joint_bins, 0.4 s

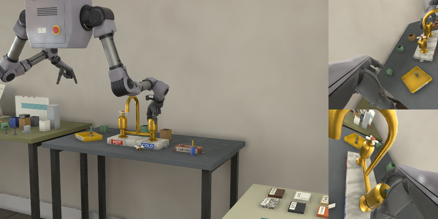R joints 0 16 94 44 -69 -51, 441 -292 151, 0 0 -100, 68 74 0, 78, tips 15 0 124, 25 93 125, 5 93 125, -11 40 66, -27 38 59. L joints -6 36 132 45 -80 -5, 414 304 358, 0 0 -100, -85 53 0, 71, tips 15 12 123, 26 -105 125, 5 -44 74, -11 -40 66, -27 -38 59. Torso joints 713. Base. Camera -1674 -1403 561, 89 44 -14, 44 -90 0

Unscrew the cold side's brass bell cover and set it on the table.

128 128 127 128 128 128 175 128 133 128 128 124 128 128 123 128 128 128 128 128 128 128 128 128 128 128 128 128 190 128 128 128 128 128 128 128 128 128 128 128 128 128 128 128 128 128 128 128
